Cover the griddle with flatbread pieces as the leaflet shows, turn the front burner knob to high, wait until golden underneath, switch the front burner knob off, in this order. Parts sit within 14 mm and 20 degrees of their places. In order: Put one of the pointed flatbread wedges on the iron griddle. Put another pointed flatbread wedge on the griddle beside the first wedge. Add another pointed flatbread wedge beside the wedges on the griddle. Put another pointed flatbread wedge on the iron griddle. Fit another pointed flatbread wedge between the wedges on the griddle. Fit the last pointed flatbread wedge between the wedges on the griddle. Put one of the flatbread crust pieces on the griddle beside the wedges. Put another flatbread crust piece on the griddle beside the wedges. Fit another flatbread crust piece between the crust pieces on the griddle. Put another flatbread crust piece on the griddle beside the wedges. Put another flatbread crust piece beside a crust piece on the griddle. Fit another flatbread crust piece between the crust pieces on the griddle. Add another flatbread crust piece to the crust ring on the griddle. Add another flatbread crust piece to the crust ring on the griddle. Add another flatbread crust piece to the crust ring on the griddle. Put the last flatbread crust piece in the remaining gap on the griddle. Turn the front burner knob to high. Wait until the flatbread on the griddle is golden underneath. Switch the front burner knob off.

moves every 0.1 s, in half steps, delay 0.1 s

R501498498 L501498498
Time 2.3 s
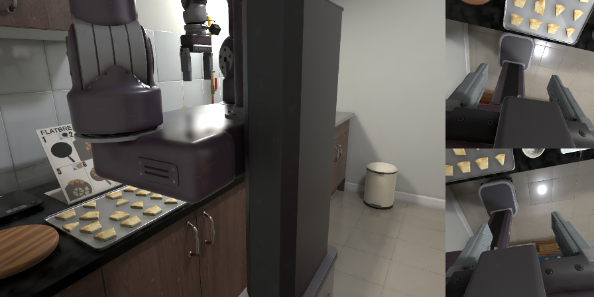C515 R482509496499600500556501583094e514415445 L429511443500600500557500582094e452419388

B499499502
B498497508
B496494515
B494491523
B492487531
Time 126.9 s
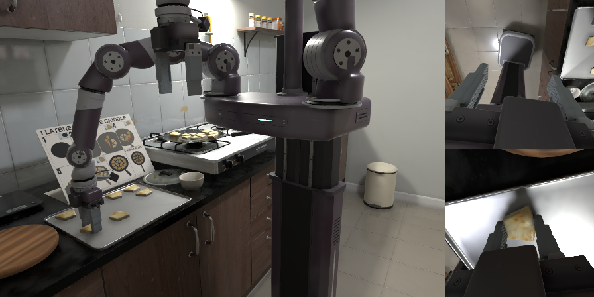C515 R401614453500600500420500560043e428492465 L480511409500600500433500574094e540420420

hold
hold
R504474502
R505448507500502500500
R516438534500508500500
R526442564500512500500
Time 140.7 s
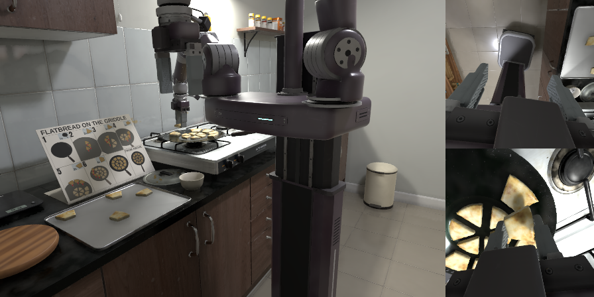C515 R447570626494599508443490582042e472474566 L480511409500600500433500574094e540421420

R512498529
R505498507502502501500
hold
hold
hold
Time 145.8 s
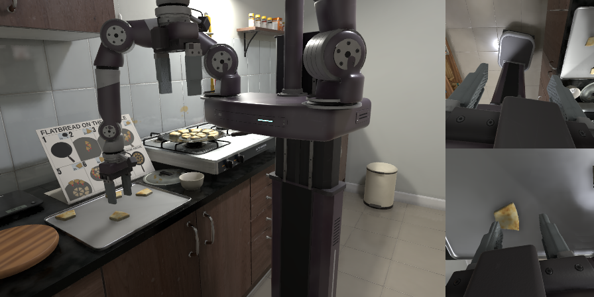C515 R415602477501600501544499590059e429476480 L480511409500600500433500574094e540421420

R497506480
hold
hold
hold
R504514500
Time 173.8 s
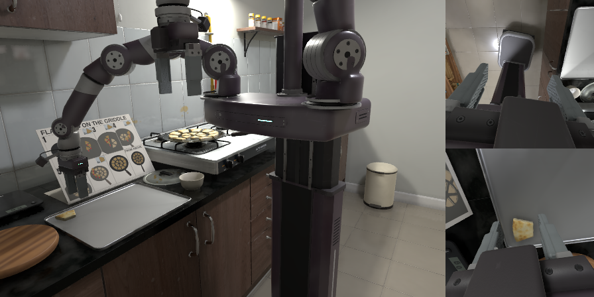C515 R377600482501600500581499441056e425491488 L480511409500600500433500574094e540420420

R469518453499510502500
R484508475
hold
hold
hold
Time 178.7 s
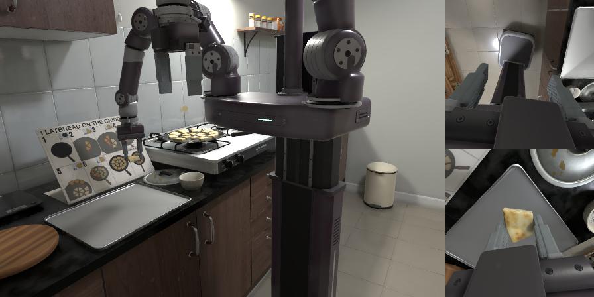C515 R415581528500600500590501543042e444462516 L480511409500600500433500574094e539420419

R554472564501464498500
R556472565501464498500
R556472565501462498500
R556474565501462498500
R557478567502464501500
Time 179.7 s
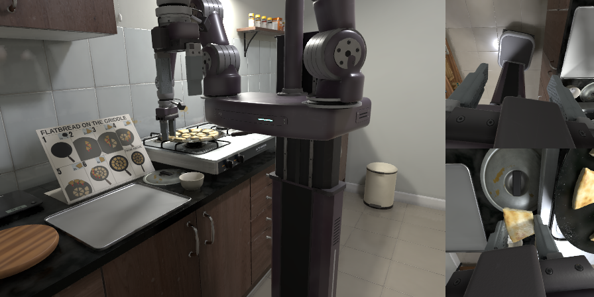C515 R444571564499600499541501591042e465452537 L480511409500600500433500574094e539420419

R554496564491464500500
R555498562490466501500
R555498562492466502500
R553498558492468502500
R546498550493476501500
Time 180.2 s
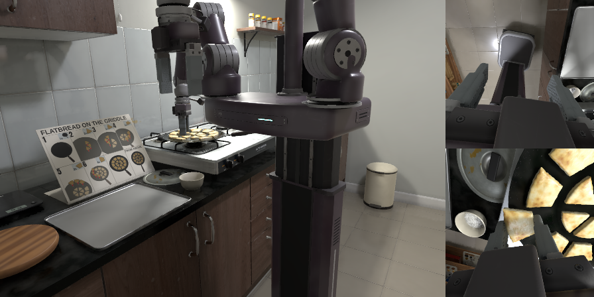C515 R458571581499599489509511599042e475456549 L480511409500600500433500574094e539420419

R537498541497486501500
R522498523500494500500
hold
hold
hold
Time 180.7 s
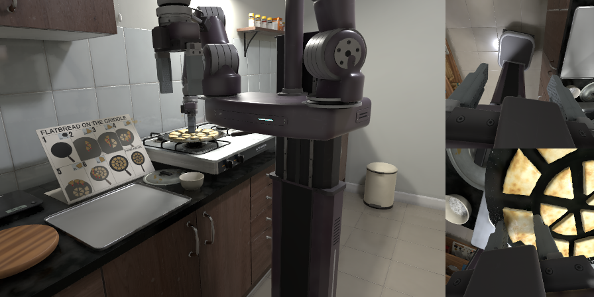C515 R464571588500599487500513599042e480460554 L480511409500600500433500574094e539420419

hold
hold
R499498497
R497498496
hold
hold
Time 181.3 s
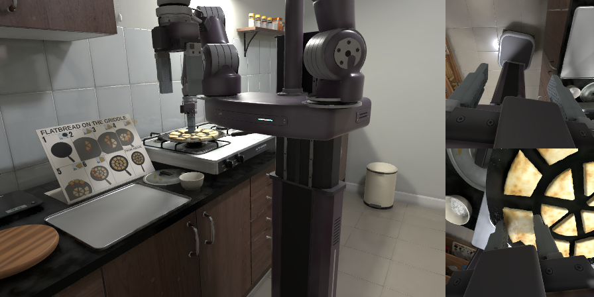C515 R464571588500599487500513599042e479459554 L480511409500600500433500574094e539420419

hold
R502512496
R502528492
R502530492
R501524494
R501518494502502501500
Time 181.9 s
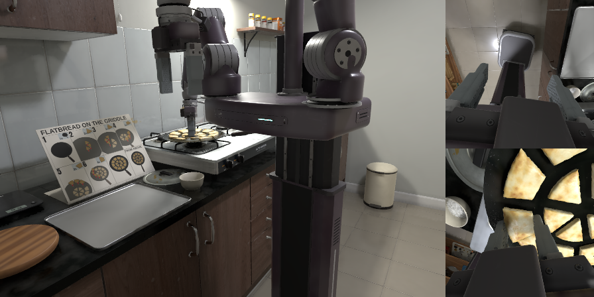C515 R464575587500599487500513599042e479463555 L480511409500600500433500574094e539420419

R501514494
R502506496
R501502498500500500510
R501500498500500500507
hold
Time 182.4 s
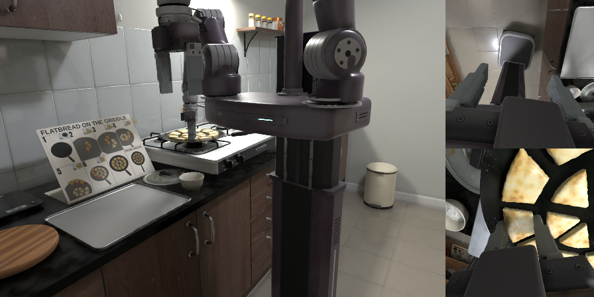C515 R464579586500599487501513599047e479465556 L480511409500600500433500574094e539420419

hold
R501494498
R500476500
R498454499503502499500
R485440485505512498500
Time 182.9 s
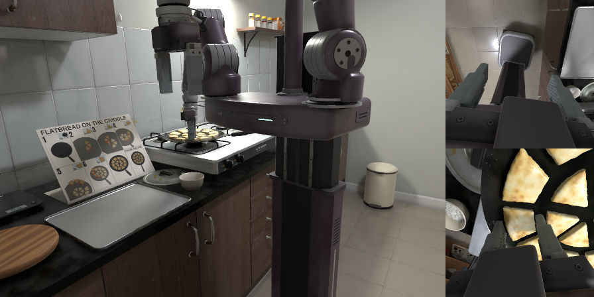C515 R464577587500599487501513599049e479463555 L480511409500600500433500574094e539420419

R468438467508522498500
R449450447513528498500
R438464434513530498492
R432472429510530499500
R433476427507530499500
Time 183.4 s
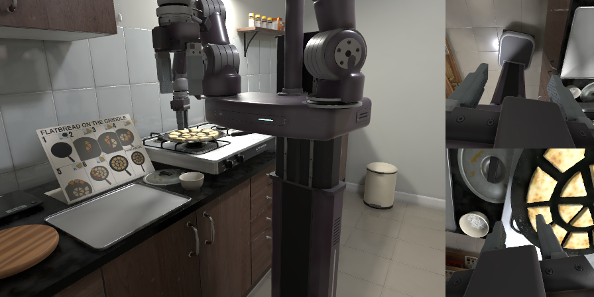C515 R454563577500600497521503598041e474449542 L480511409500600500432500574094e539420420

R434476425502530501500
R434478425499530502500
R437478427499530502500
R442480432499528502500
R449482443499522502500
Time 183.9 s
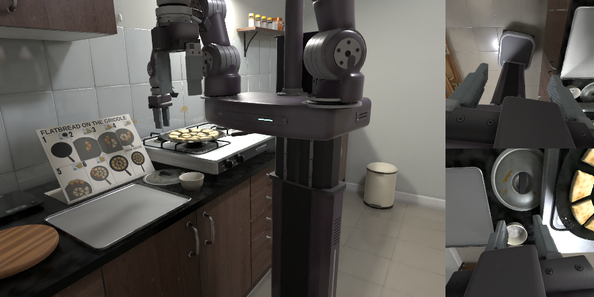C515 R436557557500600501548499588041e465443528 L480511409500600500433500574094e539420420

R461486454497518501500
R479492475497510501500
hold
hold
R503498499
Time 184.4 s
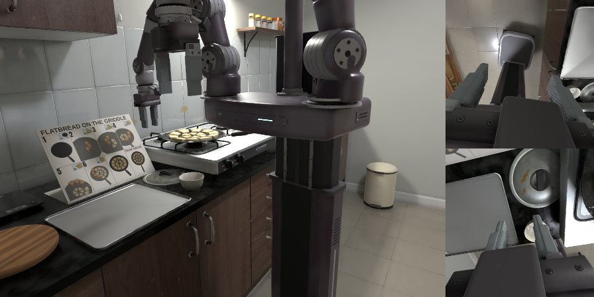C515 R427555548500600500559499581041e462442522 L480511409500600500433500574094e539420420

hold
hold
hold
R503498499
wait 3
B497503500
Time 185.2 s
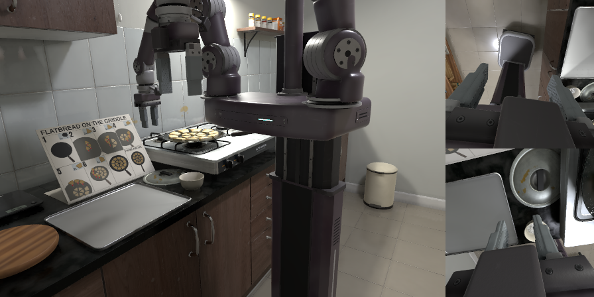C515 R427555548500600500559500581041e462442523 L480511409500600500433500574094e539420420

B491510500
B484517500
R513494498 B478524500
B472530500
B467535500
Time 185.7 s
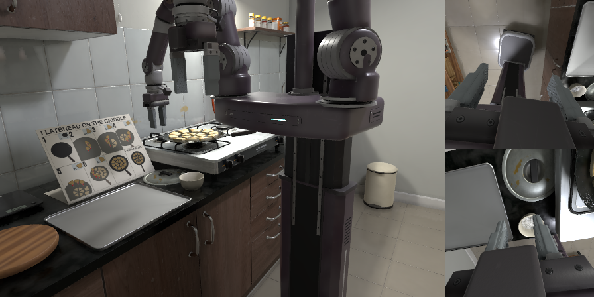C515 R439555547500600500559500581041e472441522 L491511408500600500433500574094e549420419

B463540501
B460544501
B457547500
B454549500
B454550500
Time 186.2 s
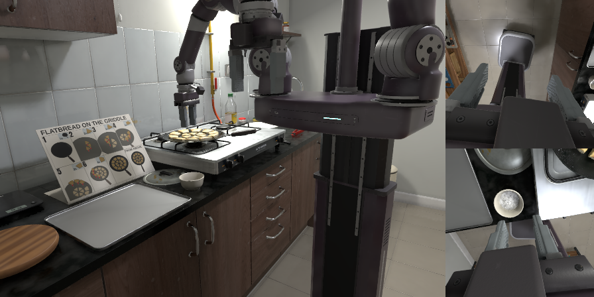C515 R470555544500600500559500581041e502441519 L523511405500600500432500574094e579420416

B454550500
B454549500
B456548500
B460544500
B463540500
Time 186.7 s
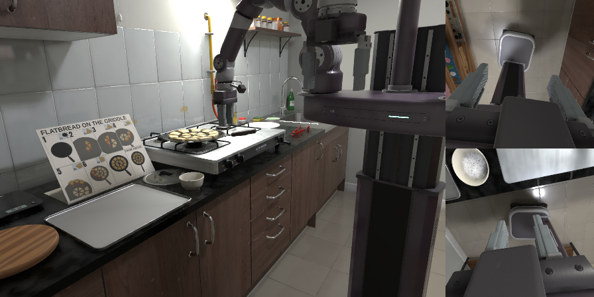C515 R507555541500600500559500581041e538442516 L560511403500600500432500574094e615420413

B467535501
B473530501
B479523500
B485516500
B491509500
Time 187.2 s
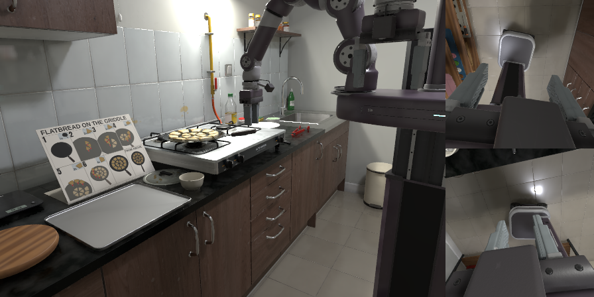C515 R530554539500600500559500581041e562442514 L583511400499600500432500574094e640420411

hold
hold
hold
hold
hold
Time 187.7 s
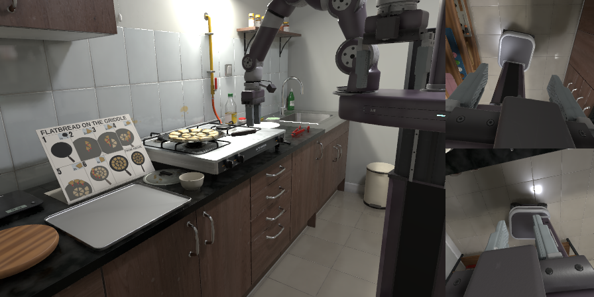C515 R530555539500600500559500581041e565442514 L583511401500600500432500574094e643420411

hold
hold
hold
hold
hold
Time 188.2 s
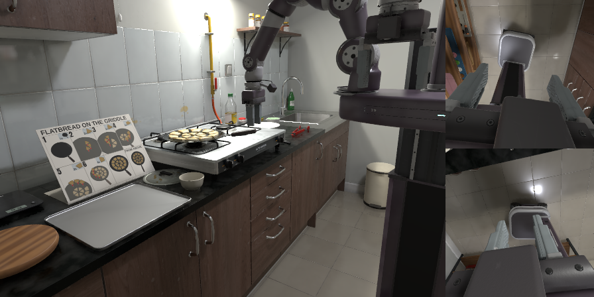C515 R531555539500600500559500581041e565442514 L584511400500600500432500574094e643420411

R498516504509500512500
R494534506518500526500
R492542507522500530500
R491542509524500531500
R489540508523500533500
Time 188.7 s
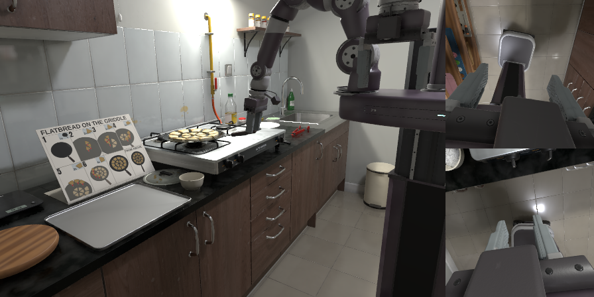C515 R529562541483598513559499581041e566444514 L584511400500600500432500574094e643420411

R490540506523500533500
R491540509523500533500
R491540509524500531500
R492538507524500531500
R493538505523500533500
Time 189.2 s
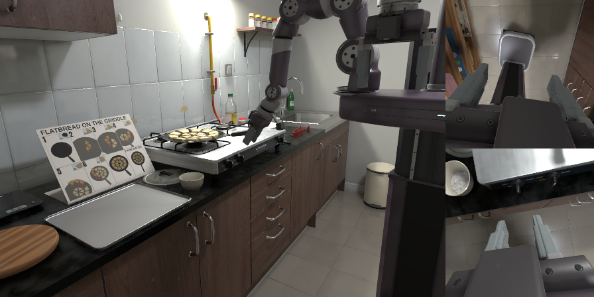C515 R526574543457584532559499581041e564455515 L584511400500600500432500574094e643420411

R492538507523500533500
R493536508523500533500
R493536508523500533500
R493536508524500531500
R493536508524502531500
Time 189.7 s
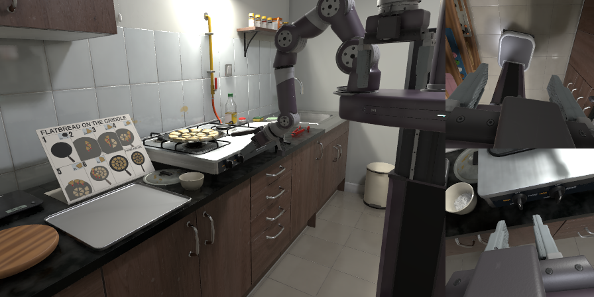C515 R523584546435559548559500581041e561478519 L584511400500600500432500574094e643420411

R491534509523502533500
R491532509523500533500
R490532510524500531500
R487530511524500531500
R486530513522500530500
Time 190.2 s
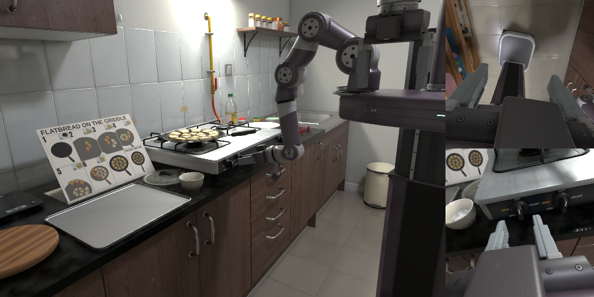C515 R520594549423527557560500580041e562507518 L584511400500600500432500574094e643420411

R486528513522500530500
R487524511520500527500
R494512506512500516500
hold
hold
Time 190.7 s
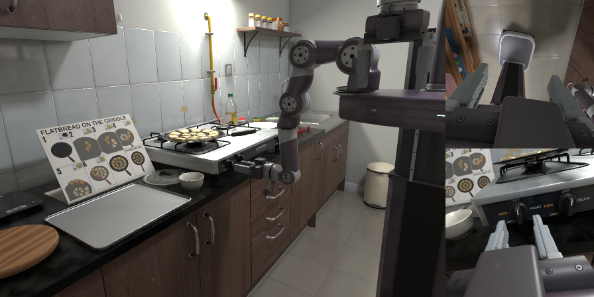C515 R516600552420500559559500580041e565531516 L584511400500600500432500574094e643420411

hold
R486500508499502502489
R473500517
R472498519500500500500
R478498515
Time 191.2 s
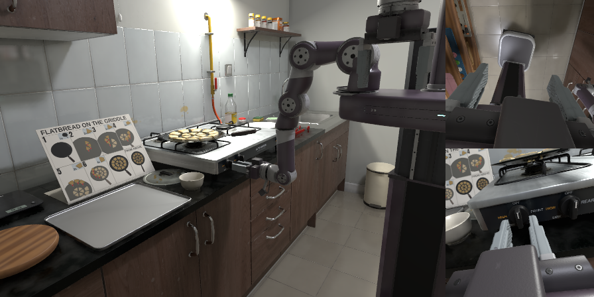C515 R512600554420500560560500580030e564532516 L584511400500600500432500574094e643420411

R482498513
R488498509
R493496505
R496498503
R499498502
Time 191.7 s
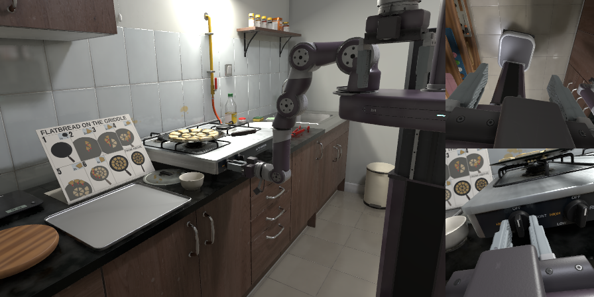C515 R508600557420500560560500580030e563532516 L584511400500600500432500574094e643420411

hold
hold
R503498499500500500477
hold
hold
hold
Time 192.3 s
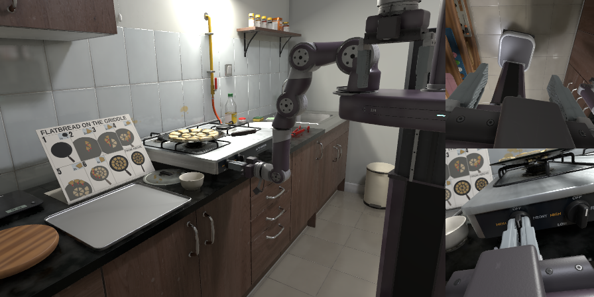C515 R508600557420500560560500580009e563532517 L584511400500600500432500574094e643420411

hold
R503498499500502500497
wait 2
R503498499516502488500
R503498499533502477500
R503498499546502466500
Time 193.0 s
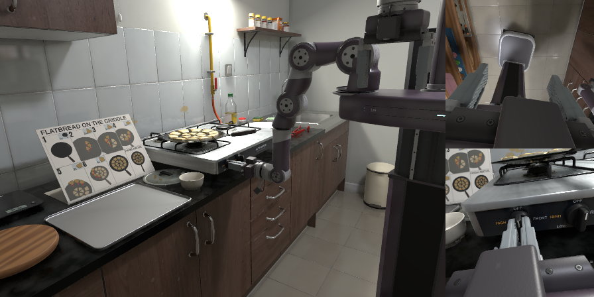C515 R508600557420500559559490580009e563532517 L584511400500600500432500574094e643420411

R503498499558502456500
R503498499565502451500
R503498499568502450500
R503498499569502449500
R501498498569502449500
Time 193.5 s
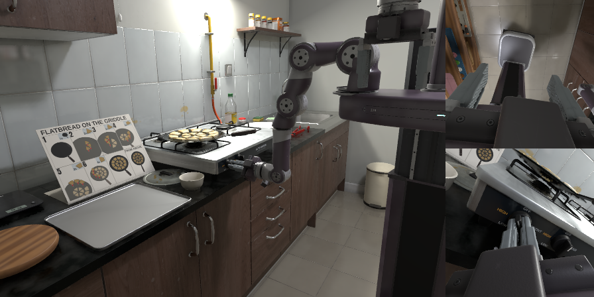C515 R508600557419500559540426554009e563532517 L584511400500600500432500574094e643420411

R501498498563502452500
R501498498555502457500
R501498498543502467500
R501500498534502475500
R501500498522502485500
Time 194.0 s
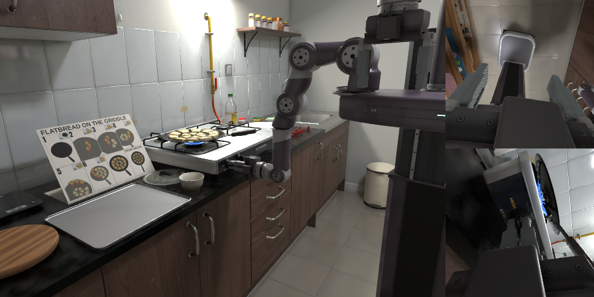C515 R508600557419500559506400508009e563532517 L584511401500600500432500574094e643420411

R501500498511502492513
hold
hold
hold
R503496499500500500500
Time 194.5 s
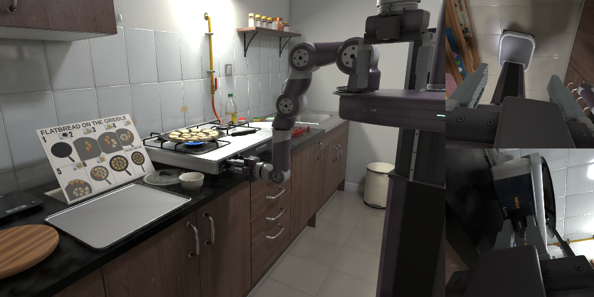C515 R508600557420500560500400500022e563532517 L584511400500600500432500574094e643420411

hold
hold
hold
hold
hold
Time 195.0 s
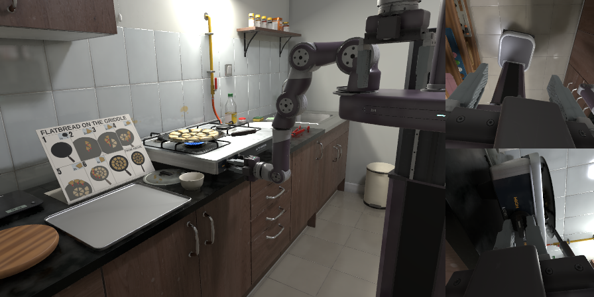C515 R508600557420500560500400500022e563532517 L584511400500600500432500574094e643420411

hold
hold
hold
hold
hold
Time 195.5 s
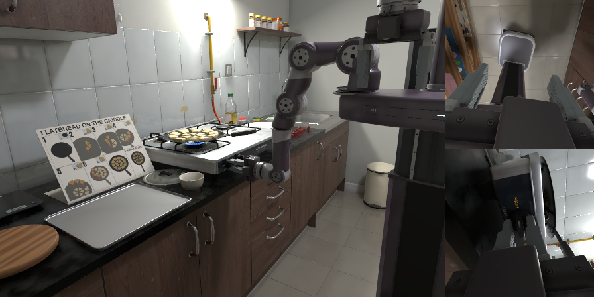C515 R508600557420500560500400500022e563532517 L584511400500600500432500574094e643420411

hold
hold
hold
hold
hold
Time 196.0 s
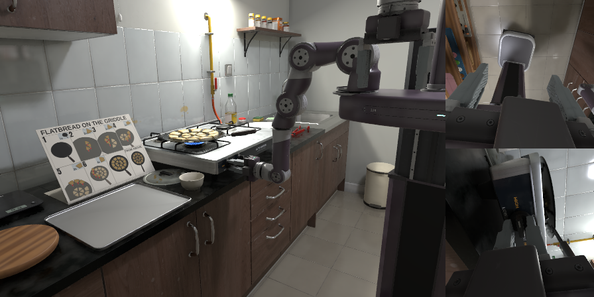C515 R508600557420500560500400500022e563532517 L584511400500600500432500574094e643420411

hold
hold
hold
hold
hold
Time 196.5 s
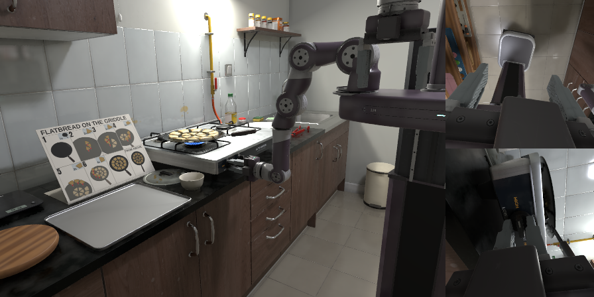C515 R508600557420500560500400500022e563532517 L584511400500600500432500574094e643420411

hold
hold
hold
hold
hold
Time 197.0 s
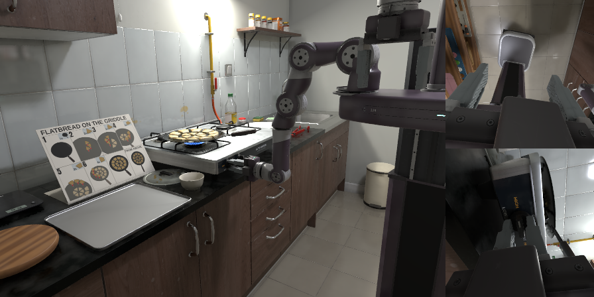C515 R508600557420500560500400500022e563532517 L584511400500600500432500574094e643420411

hold
hold
hold
hold
hold
